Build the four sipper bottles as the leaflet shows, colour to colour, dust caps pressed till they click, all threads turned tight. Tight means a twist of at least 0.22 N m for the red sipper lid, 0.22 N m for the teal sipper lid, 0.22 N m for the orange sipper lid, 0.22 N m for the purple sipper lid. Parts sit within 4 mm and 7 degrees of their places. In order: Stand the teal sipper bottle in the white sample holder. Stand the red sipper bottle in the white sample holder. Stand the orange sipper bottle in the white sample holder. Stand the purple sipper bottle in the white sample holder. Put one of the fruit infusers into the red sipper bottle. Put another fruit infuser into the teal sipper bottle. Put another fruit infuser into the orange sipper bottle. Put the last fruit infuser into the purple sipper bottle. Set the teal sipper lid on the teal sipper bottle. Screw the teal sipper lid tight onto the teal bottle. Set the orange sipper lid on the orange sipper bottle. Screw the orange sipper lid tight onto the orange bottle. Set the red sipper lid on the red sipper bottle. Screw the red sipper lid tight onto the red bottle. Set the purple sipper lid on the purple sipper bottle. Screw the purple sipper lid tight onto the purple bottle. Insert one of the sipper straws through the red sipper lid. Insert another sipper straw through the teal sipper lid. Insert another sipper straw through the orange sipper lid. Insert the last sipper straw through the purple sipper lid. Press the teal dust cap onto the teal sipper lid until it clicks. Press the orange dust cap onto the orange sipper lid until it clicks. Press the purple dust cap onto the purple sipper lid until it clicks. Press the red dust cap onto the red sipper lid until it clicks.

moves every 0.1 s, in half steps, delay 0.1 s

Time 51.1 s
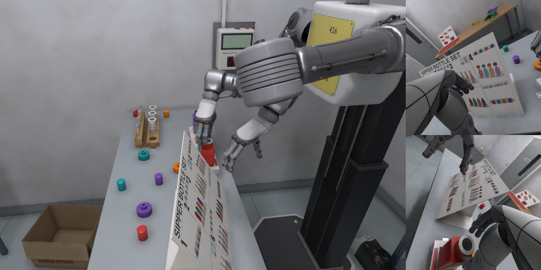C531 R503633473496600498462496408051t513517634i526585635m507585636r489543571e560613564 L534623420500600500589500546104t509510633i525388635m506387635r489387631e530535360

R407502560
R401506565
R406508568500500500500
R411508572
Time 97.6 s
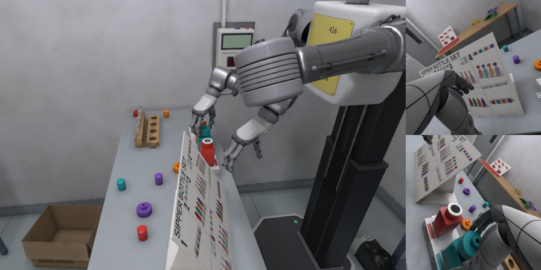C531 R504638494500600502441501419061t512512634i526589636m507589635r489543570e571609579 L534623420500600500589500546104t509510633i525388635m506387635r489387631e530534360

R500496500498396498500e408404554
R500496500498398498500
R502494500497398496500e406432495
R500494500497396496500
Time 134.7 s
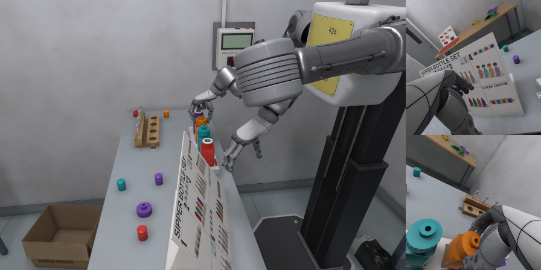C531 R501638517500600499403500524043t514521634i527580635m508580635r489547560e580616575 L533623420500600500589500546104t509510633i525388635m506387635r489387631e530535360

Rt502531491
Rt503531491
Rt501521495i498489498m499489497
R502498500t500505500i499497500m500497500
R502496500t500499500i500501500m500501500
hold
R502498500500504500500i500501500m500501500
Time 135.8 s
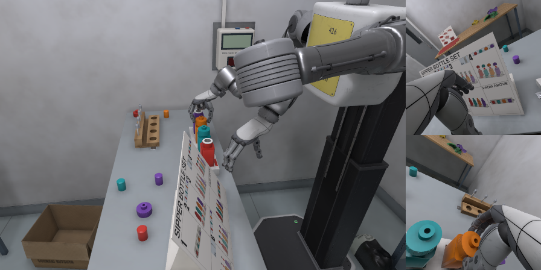C531 R501638517500600499403500526051t513517634i527584635m508585635r489547561e580616574 L534623420500600500589500546104t509510633i525388635m506387635r489387631e530535360

Rt500497500i499503500m499503500r500499506
R502494500m499499500r500499506
R500476500t500501500r500498505
R495456505
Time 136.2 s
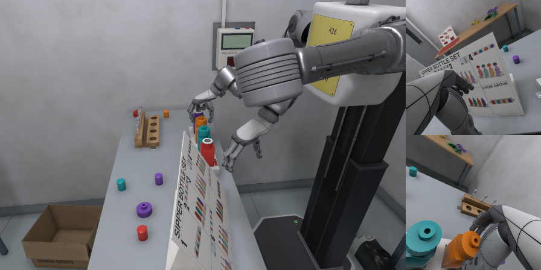C531 R501637517500600499403500526060t512513634i526589635m507589636r489545568e579616574 L534623420500600500589500546104t509510633i525388635m506387635r489387631e530535360

R472450527e462478516
R447456549r500500501e460466529
R433474562e467464532
R432492564
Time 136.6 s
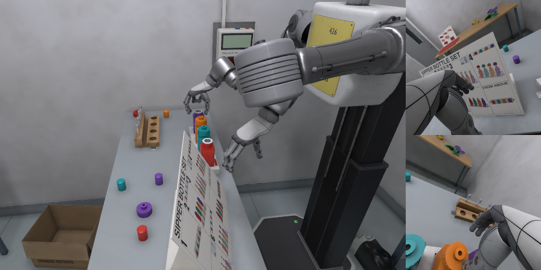C531 R492627524500600499403500526059t512513634i526589635m507588636r489543571e572610579 L533623420500600500589500546104t509510633i525388635m506387635r489387631e530535360

R444498552
R463500536
R483500517
hold
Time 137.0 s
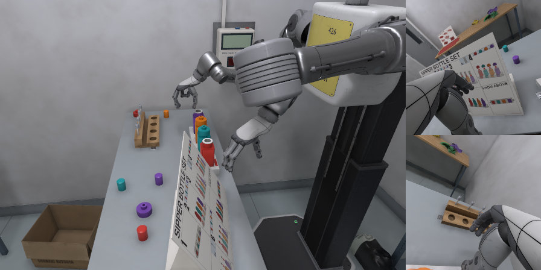C531 R481628534501600499403501526059t512513634i526589635m507588636r489544571e570606583 L533623420500600500589500546104t509510633i525388635m506387635r489387631e530535360

R502498500
hold
B500499501
B501494509
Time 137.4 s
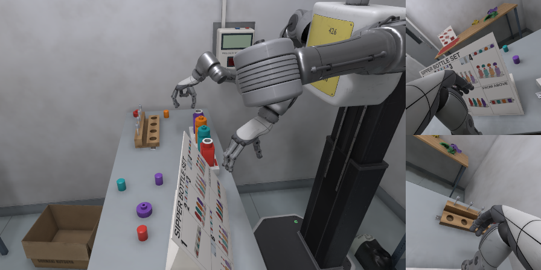C531 R481628534500600499403500526059t512513634i526589635m507588636r489544571e570606583 L534623420500600500589500546104t509510633i525388635m506387635r489387631e530535360

B503485525
B505474541
B506466554
B508461562
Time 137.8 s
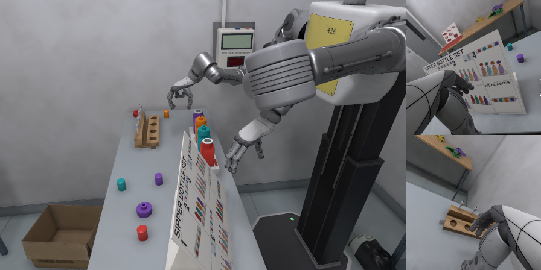C531 R473627528500600499401500517059t512513634i526589635m507588636r489544571e554607585 L536623418500600500584500554104t509510633i525388635m506387635r489387631e539535359

B509459565
B508461562
B507466555
B505473543
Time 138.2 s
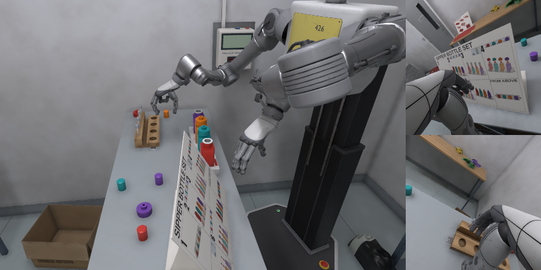C531 R457628515500600499400500498059t512513634i526589635m507588636r489544571e527607585 L540623419500600500573500569104t509510633i525388635m506387635r489387631e555535360

B503484526
hold
hold
R505496497
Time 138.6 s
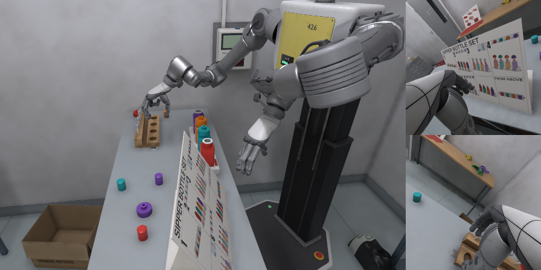C531 R453628509500600499400500491059t512513634i526589635m507588636r489544571e520607584 L541623419500600500568500573104t509510633i525388635m506387635r489387631e559535361

hold
hold
hold
hold
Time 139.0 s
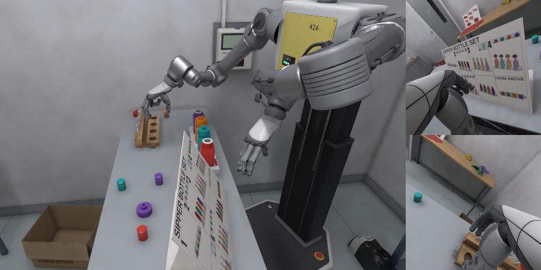C531 R453628508500600499400500491059t512513634i526589635m507588636r489544571e520607584 L542623419500600500568500573104t509510633i525388635m506387635r489387631e558535361

hold
hold
Re508516481
Re524540460
